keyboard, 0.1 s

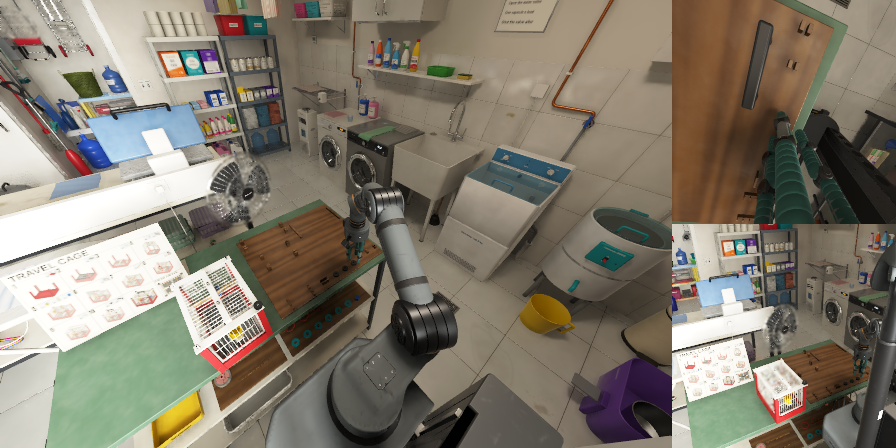R 84 781 664, 0 100 -1, 99 0 15, 36. Base. Camera 846, 0 66 75, 100 0 0

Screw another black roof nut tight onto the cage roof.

> f9
